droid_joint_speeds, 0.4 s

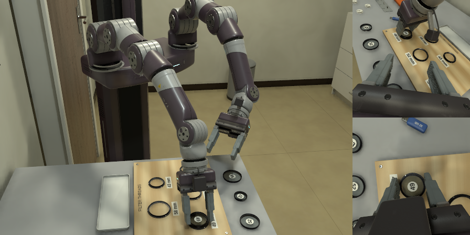R joints 7 74 15 39 -20 30 37, 695 -307 815, 39 -22 -89, -48 -88 1, 51. L joints -15 58 26 61 102 47 39, 593 -121 890, 31 -82 -48, -94 -35 0, 68. Torso joints 714. Camera 1189 -803 1491, -67 57 -48, 65 76 0

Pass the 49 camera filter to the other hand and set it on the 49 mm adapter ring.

[-0.19, 0.49, -0.30, -0.57, -0.47, 0.80, 1.44, 0.50, 0.00, -0.01, 0.01, 0.01, 0.01, 0.00, -0.01, 0.27, 0.000]
